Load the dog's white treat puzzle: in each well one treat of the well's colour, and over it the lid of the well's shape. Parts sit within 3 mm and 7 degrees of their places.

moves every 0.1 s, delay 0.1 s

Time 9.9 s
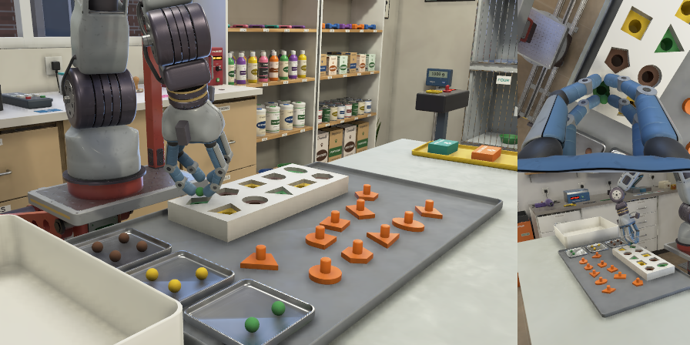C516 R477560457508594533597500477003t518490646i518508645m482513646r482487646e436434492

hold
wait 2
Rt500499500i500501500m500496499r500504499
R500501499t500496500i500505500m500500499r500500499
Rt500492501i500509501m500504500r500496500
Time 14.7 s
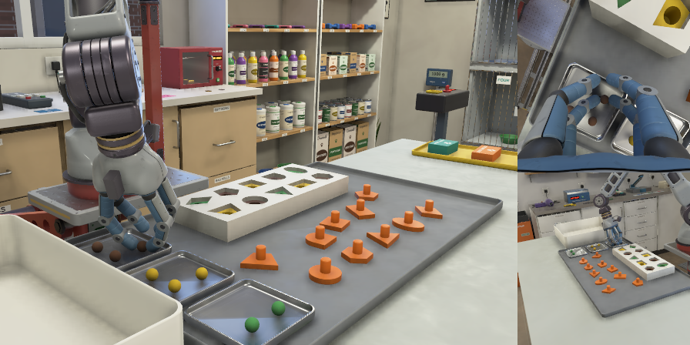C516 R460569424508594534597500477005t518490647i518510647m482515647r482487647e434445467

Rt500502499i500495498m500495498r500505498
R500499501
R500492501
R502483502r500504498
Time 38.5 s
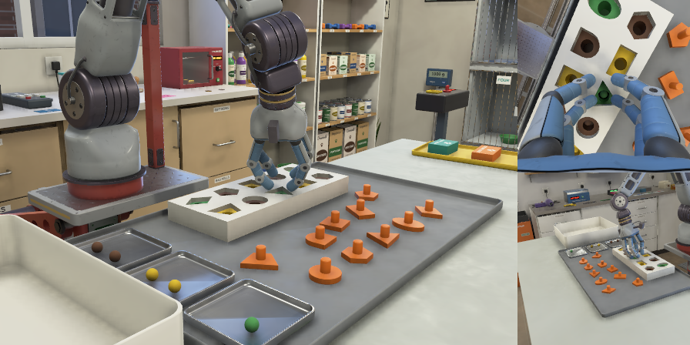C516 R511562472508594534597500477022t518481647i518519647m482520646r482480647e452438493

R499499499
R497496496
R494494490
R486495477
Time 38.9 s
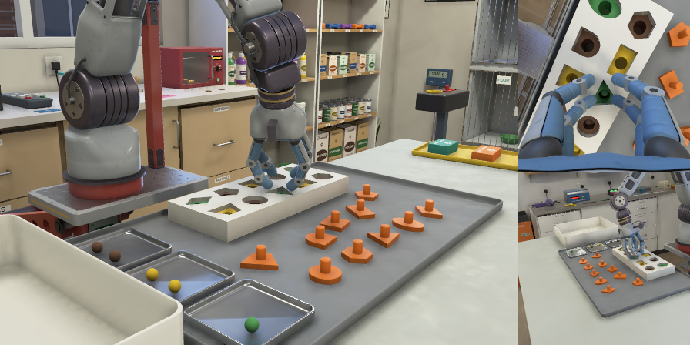C516 R510561470508594534597500477023t518481647i518519647m482520647r482480647e451438493

R478497464
R472499457
R472500455
R471500454
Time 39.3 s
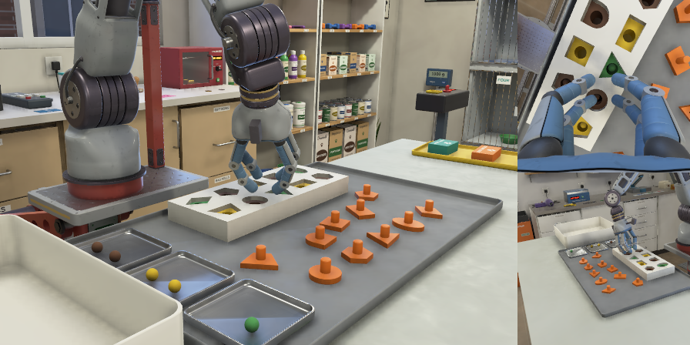C516 R501559456509594534597500477023t518481647i518519647m482520647r482480647e447439486

R471500454
R471500454
R471501454
R471500454
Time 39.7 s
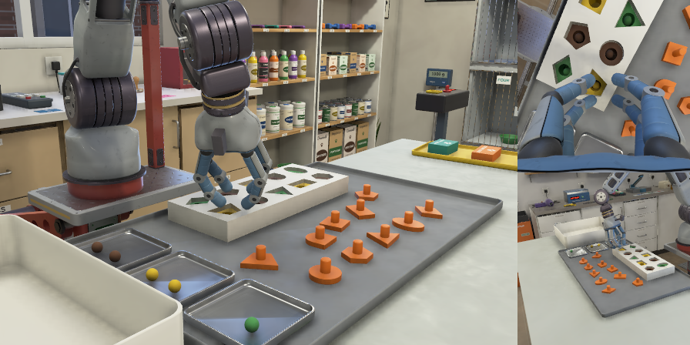C516 R489559436508594534597500477023t518481647i518519647m482520647r482480647e444442476

R472500455
R472501454
R472502454
R472504456
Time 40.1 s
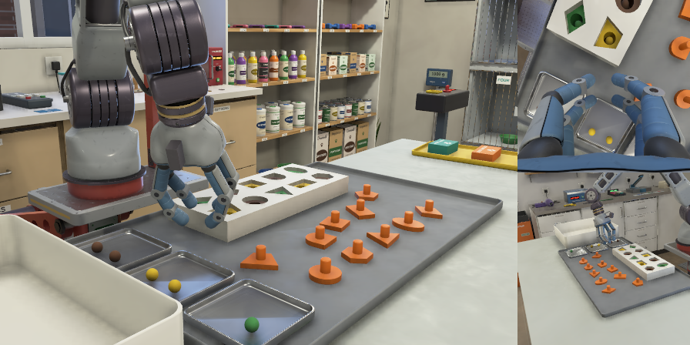C516 R477559417508594534597500477023t518481647i518519647m482520647r482480647e440447465

R475507461
R483510473
R491512485
R497508494
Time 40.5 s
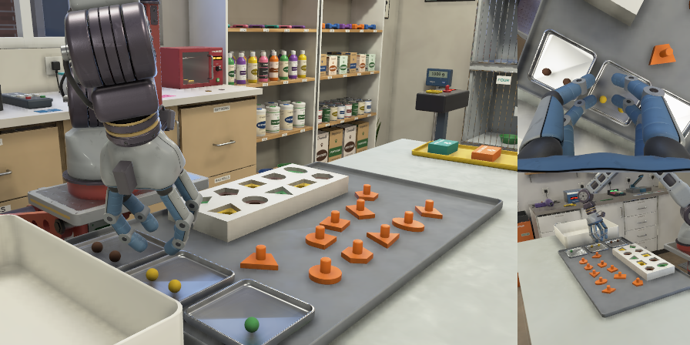C516 R468563403508594534597500477023t518481647i518519647m482520647r482480647e438453456

hold
R500500501
hold
hold
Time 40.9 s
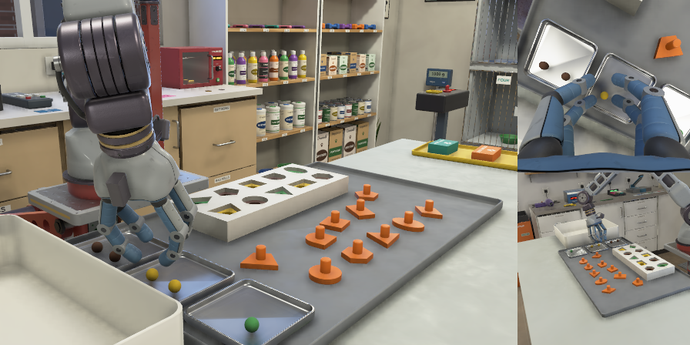C516 R467564402508594534597500477023t518481647i518519647m482520647r482480647e438454456

R500500500
R500503500
R501509500
R501514500
R500514500
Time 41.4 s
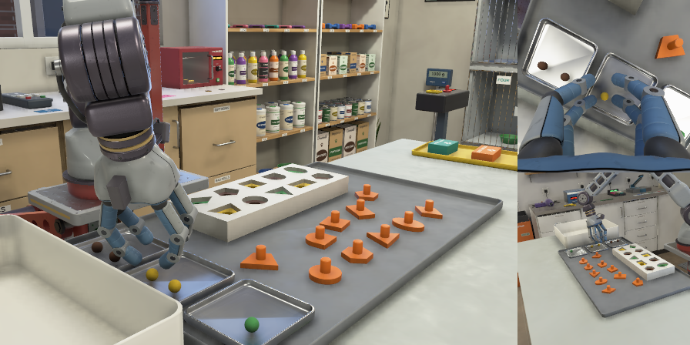C516 R468566402508594534597500477023t518481647i518519647m482520647r482480647e438455455

R500510500
hold
hold
Rt500501500i500498500m500499500r500501500
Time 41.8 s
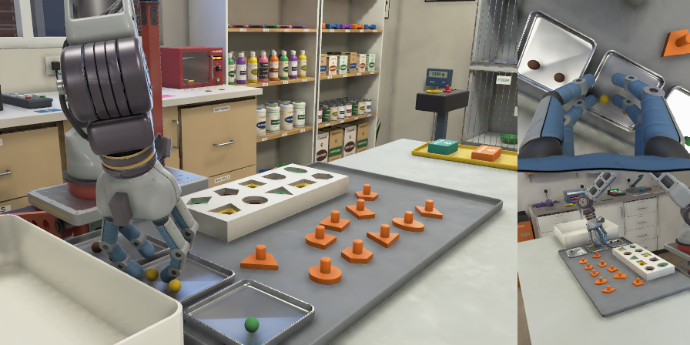C516 R468570402508594534597500477023t518481647i518519647m482520646r482480646e439456454

Rt500505500i500495500m500495500r500504500
hold
Rt500505500i500495500m500495500r500504500
Rt500505500i500494500m500495500r500504500
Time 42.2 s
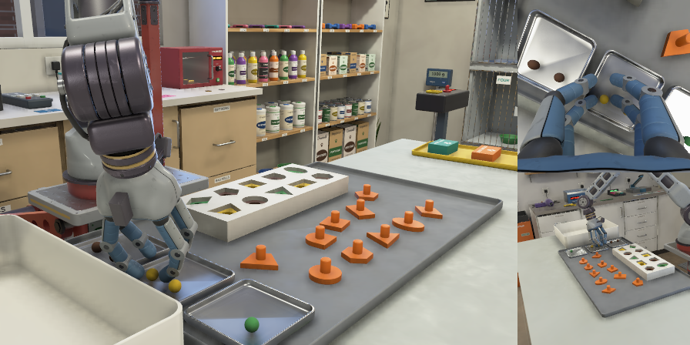C516 R468570402508594533597500477014t518485647i518515647m482516646r482483646e439456454

Rt500505500m500495500r500504500
Rm500495500r500504500
Rt500501499i500498499m500498499r500502499
Rt500502499i500495498m500495498r500505498
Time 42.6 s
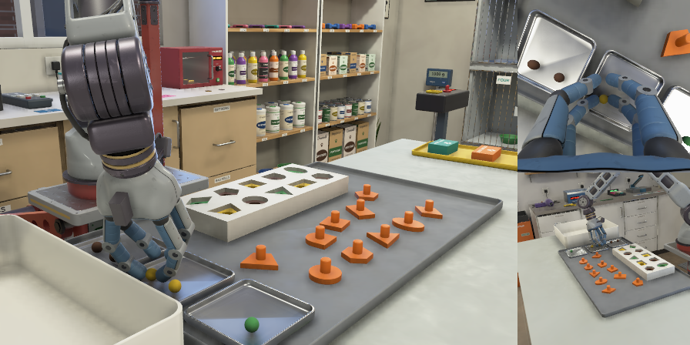C516 R468569402508594533597500477004t518490646i518510647m482513647r482485647e438456454

R500500500
R500492500
R501483503
R505476512
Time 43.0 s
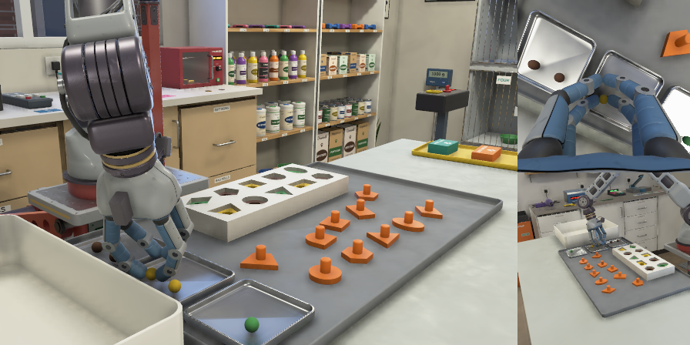C516 R468568402508594533597500477000t518492646i518507645m482513646r482486646e438454455

R509475523
R514482536
R518490545
R520497550
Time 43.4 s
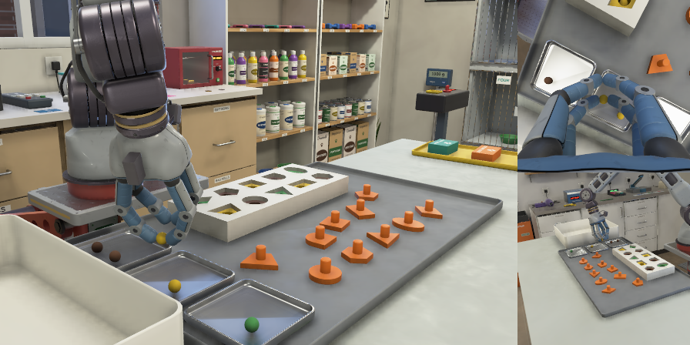C516 R472559414508594533597500477000t518492646i518506645m482513646r482486646e439446467

R519499551
R519500551
R519499551
R519500550
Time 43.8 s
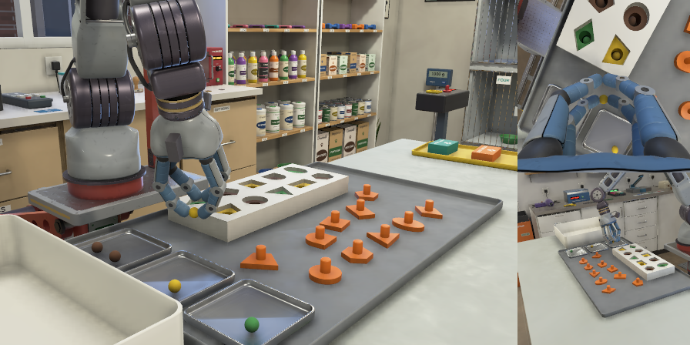C516 R480559435508594533597500477000t518492646i518506645m482513646r482486646e440440480

R519500550
R519500550
R519499550
R519500550
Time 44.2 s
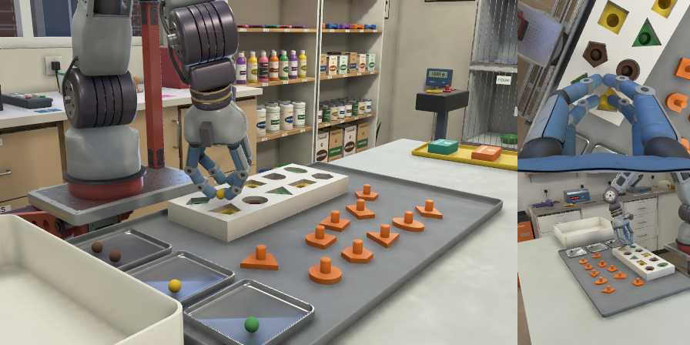C516 R488559456508594533597500477000t518492646i518506645m482513646r482486646e441435491

R519500550500500500500
R518501548
R517503543
R512507530
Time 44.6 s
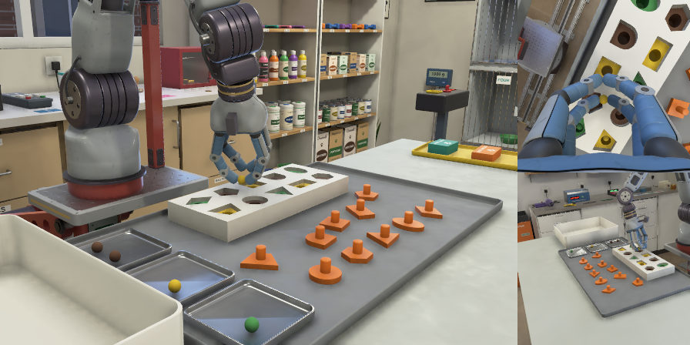C516 R496559476508594533597500477000t518492646i518506645m482513646r482486646e442433501

R506508516
R502506506
hold
hold
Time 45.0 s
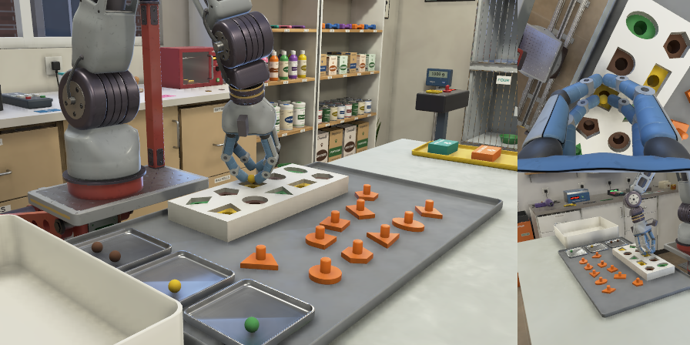C516 R498562483508594533597500477000t518492646i518506645m482513646r482486646e443433501

hold
R500499499t500499500i500501500m500497499r500503499
Rt500495500i500506500m500501499r500500499
Rt500491501i500511501m500505500r500496500
Rt500490501i500512501m500506500r500495500
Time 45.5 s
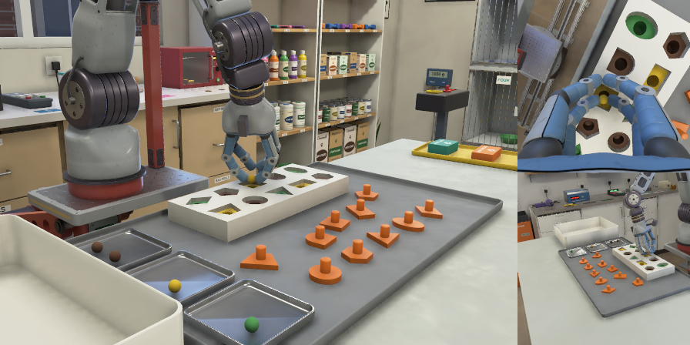C516 R498562483508594533597500477004t518489646i518509645m482514646r482485646e443433501

Rm500506501r500495501
hold
Rm500502500r500499500
hold
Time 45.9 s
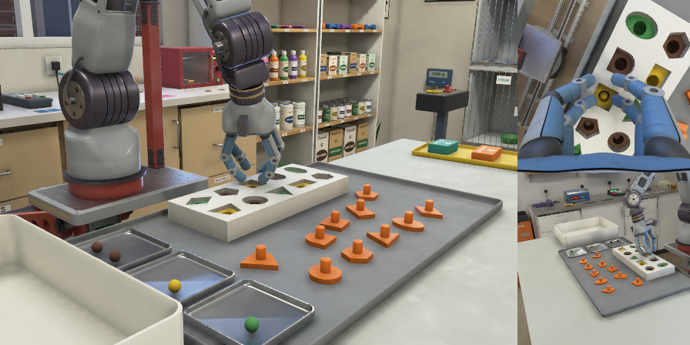C516 R498562483508594533597500477023t518480647i518519646m482520647r482480647e443433501

hold
hold
hold
R499497495
R497494488
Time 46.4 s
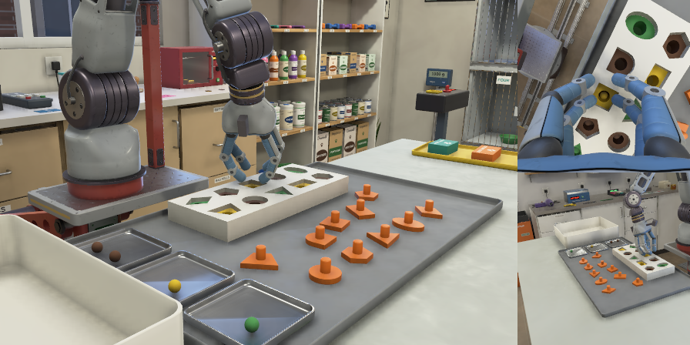C516 R498561483508594533597500477023t518480647i518519646m482520647r482481646e443433501

R493494474
R490497461
R488499452501500500500
R487500450
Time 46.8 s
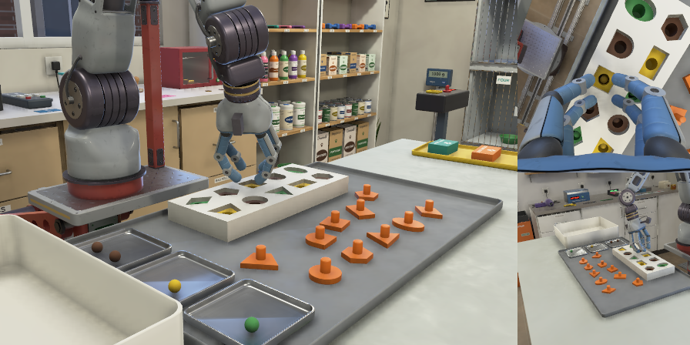C516 R495559470508594533597500477023t518480647i518519646m482520647r482481646e443435495

R487500449
R487500449
R487500449
R486501449
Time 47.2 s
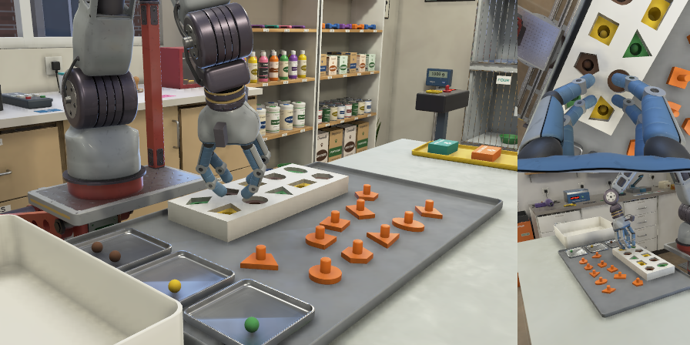C516 R490559449508594534597500477023t518480647i518519646m482520647r482481646e443439483

R486501449
R487501449
R487500449499500500500
R487500449
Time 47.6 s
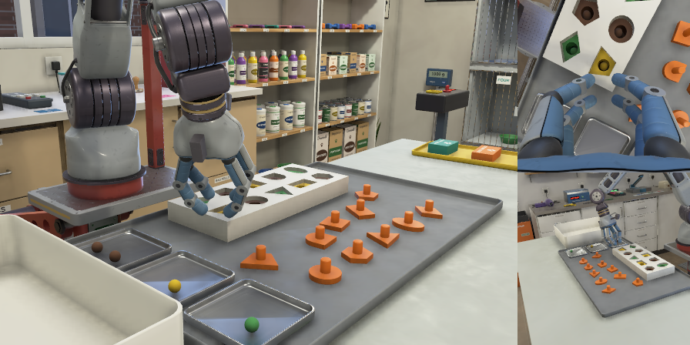C516 R484559427508594534597500477023t518480647i518519646m482520647r482481646e443445471

R487500449
R487502449
R487504451
R488507456
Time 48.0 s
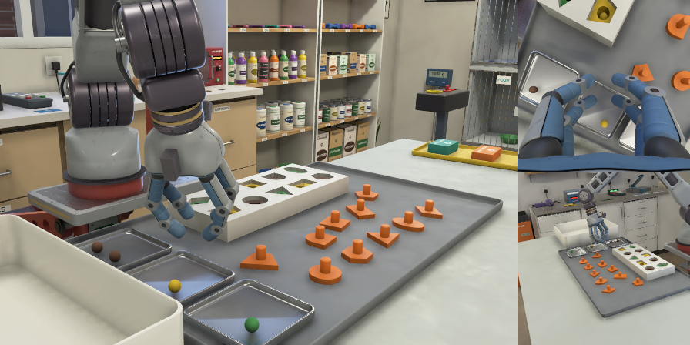C516 R478560406508594534597500477023t518480647i518519646m482520647r482481646e442454458

R492511470
R496512484
R499508495
hold
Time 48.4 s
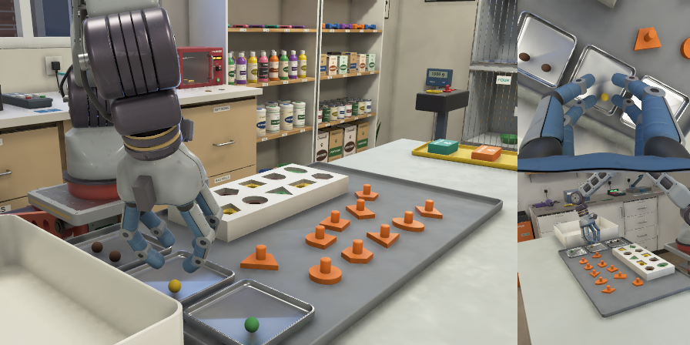C516 R476564395508594534597500477023t518480647i518519646m482520647r482481646e442459451

R500500500
hold
R500501500
R500506500
R501512500
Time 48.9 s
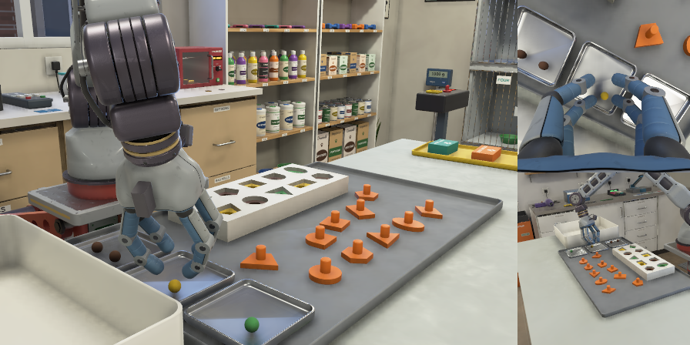C516 R476564395508594533597500477023t518480647i518519646m482520647r482481646e442460451

R501514500
R500512500
R500507500
R500503500
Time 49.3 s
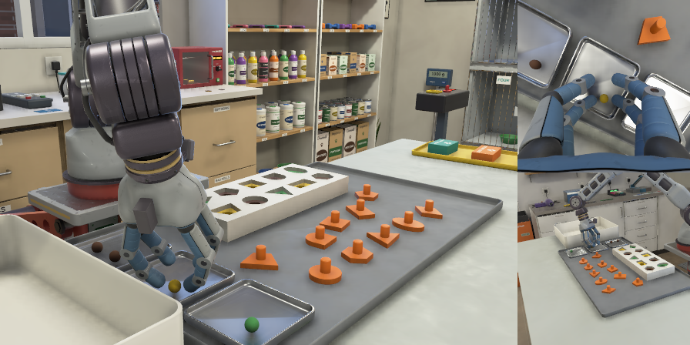C516 R476570395508594534597500477023t518480647i518519646m482520646r482481646e443461449

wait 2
Rt500504500i500497500m500497500r500502500
Rt500505500i500496500m500496500r500504500
Rt500505500
Rt500505500i500496500m500496500r500504500
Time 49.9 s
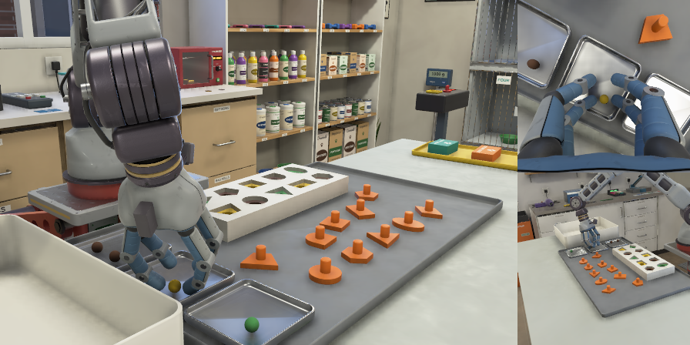C516 R476570395508594533597500477017t518484647i518517646m482518646r482482646e443461449

Rt500505500i500496500m500496500r500504500
Rt500505500i500496501m500496501
Rt500503500i500496501m500496501r500504501
Ri500496500m500495500r500504500
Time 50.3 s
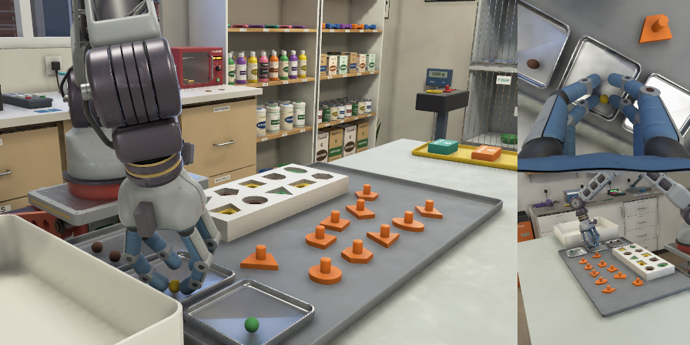C516 R476570395508594533597500477007t518490647i518513647m482514647r482486646e443461449

Rt500502499i500496498m500496498r500503499
R500501501t500503499i500496498m500495498r500504498
R500493501t500499500i500499500m500495499r500505499
R501483503t500499501i500501501m500495500r500506500
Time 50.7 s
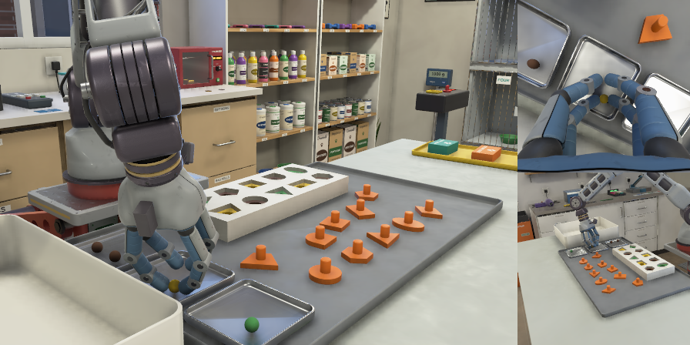C516 R476569395508594533597500477000t518492646i518508645m482513647r482486646e443461450

R506476512m500494500
R513476524m500493499r500507499
R520481537m500492498r500508498
R523490545m500492497
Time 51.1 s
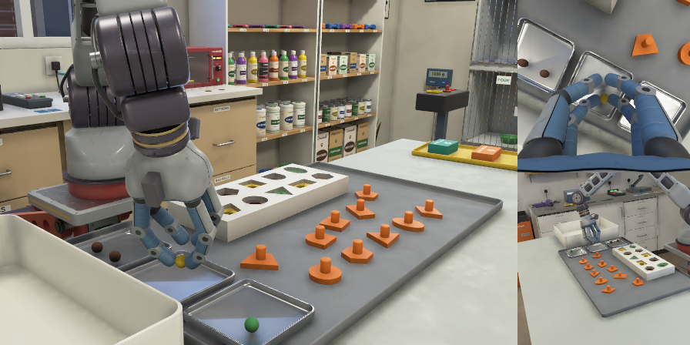C516 R479560402508594533597500477003t518491647i518509646m482513648r482487648e443454458

R525497549m500491496r500509497
R525499549
R526499549m500490496r500510496
R526499549
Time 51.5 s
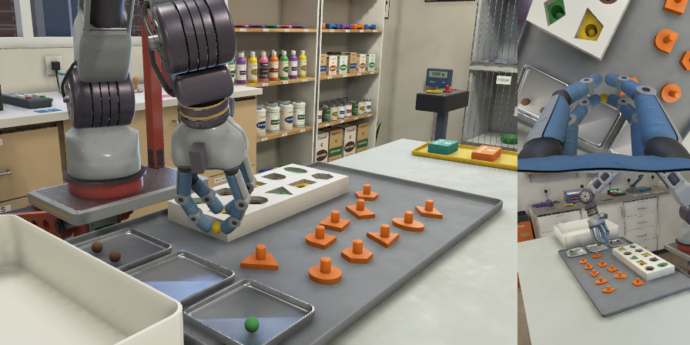C516 R490559422508594533597500477003t518491647i518509647m482513648r482487648e447446470

R525500549m500489495r500511495
R525500549r500511495
R525500549m500488495r500512495
R526500549m500487495r500512495
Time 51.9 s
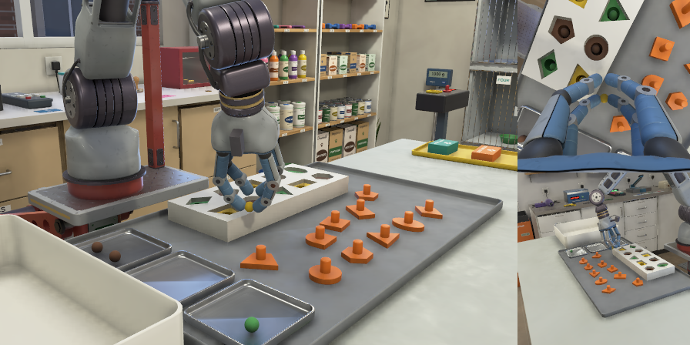C516 R500559442508594533597500477003t518491647i518509647m482513648r482488648e449442481

R526500549r500513494
R525500549m500486494
R525500549r500514494
R525500548m500485494
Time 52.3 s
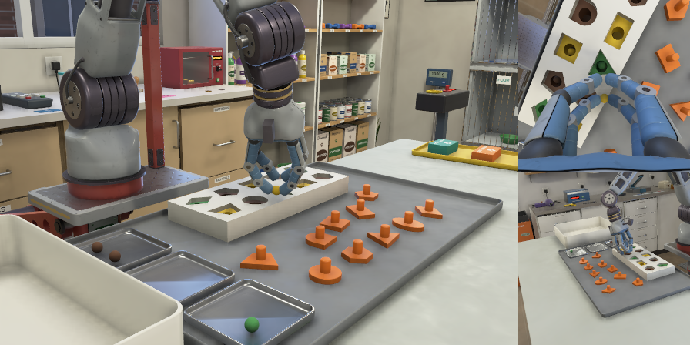C516 R511559463508594533597500477003t518491647i518509647m482513648r482488647e452439491

R524501546m500485493
R522503542m500484493r500515494
R515506529
R508508516m500483493r500516493
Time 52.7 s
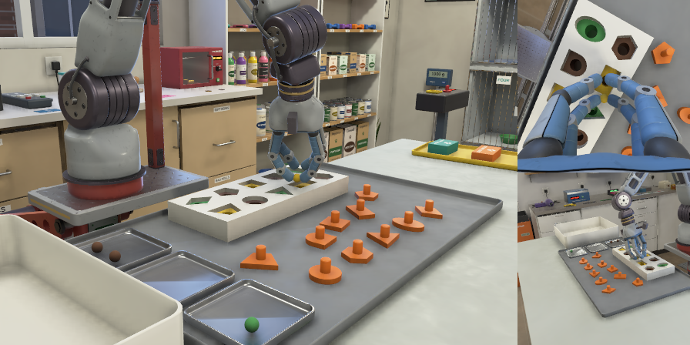C516 R521560482508594533597500477003t518491647i518509647m482512647r482488647e456438498

hold
R501502501m500482492r500517493
R500500500500500500500
R500500500r500518492
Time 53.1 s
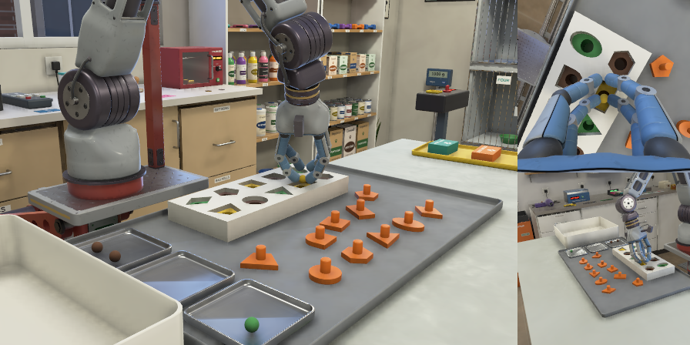C516 R522562484508594533597500477003t518491647i518509647m482512647r482488647e457439498

Rm500481491
Rt500499500i500501500
Rt500495500i500505500m500485492r500514492
R499500499t500492499i500508500m500489492r500510492
